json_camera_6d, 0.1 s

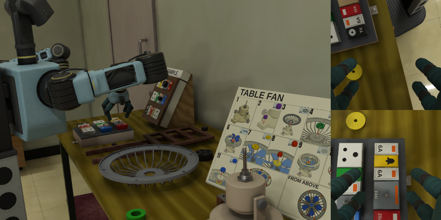R -205 16 1645, -14 76 64, 91 -15 38, 66, tips 19 -41 131, 19 41 131, -19 37 131, -19 -37 131. L -439 -39 1709, 10 99 -3, -99 10 -14, 78, tips 19 47 131, 19 -47 131, -19 -47 131, -19 47 131. Base. Camera 481, -6 -97 -23
{"right": {"position": [-0.205, 0.016, 1.645], "rotation": [-0.390, -0.636, 0.666, 0.910, -0.154, 0.385], "gripper": 0.066, "thumb": [0.019, -0.041, 0.131], "index": [0.019, 0.041, 0.131], "middle": [-0.019, 0.037, 0.131], "ring": [-0.019, -0.037, 0.131]}, "left": {"position": [-0.439, -0.039, 1.709], "rotation": [0.134, -0.041, -0.990, -0.986, 0.096, -0.138], "gripper": 0.078, "thumb": [0.019, 0.047, 0.131], "index": [0.019, -0.047, 0.131], "middle": [-0.019, -0.047, 0.131], "ring": [-0.019, 0.047, 0.131]}, "base": [0.000, 0.000, 0.000]}

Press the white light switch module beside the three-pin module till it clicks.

{"right": {"position": [-0.205, 0.001, 1.641], "rotation": [-0.390, -0.635, 0.666, 0.910, -0.154, 0.386], "gripper": 0.067, "thumb": [0.019, -0.041, 0.131], "index": [0.019, 0.042, 0.131], "middle": [-0.019, 0.041, 0.131], "ring": [-0.019, -0.041, 0.131]}, "left": {"position": [-0.439, -0.039, 1.709], "rotation": [0.135, -0.040, -0.990, -0.986, 0.096, -0.138], "gripper": 0.078, "thumb": [0.019, 0.047, 0.131], "index": [0.019, -0.047, 0.131], "middle": [-0.019, -0.047, 0.131], "ring": [-0.019, 0.046, 0.131]}, "base": [0.000, 0.000, 0.000]}
